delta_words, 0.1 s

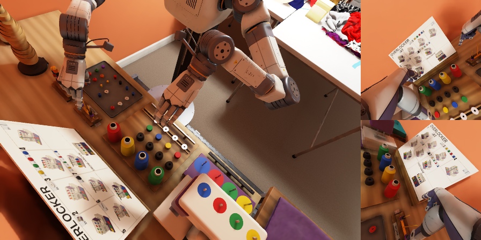R -227 606 419, 0 100 0, -4 0 -100, 69, tips 15 -10 123, 16 104 124, 6 44 77, -10 40 66, -21 39 60. L 76 477 321, 0 100 0, 67 0 75, 96, tips 15 12 123, 21 -106 124, 4 -106 125, -13 -107 122, -28 -104 102. Base. Camera 1550, 19 85 50, 98 -22 0

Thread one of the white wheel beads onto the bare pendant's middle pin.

R right 0 open 3t500499500i500502500m500500497r500500500l500500500 L right 0 B500500500
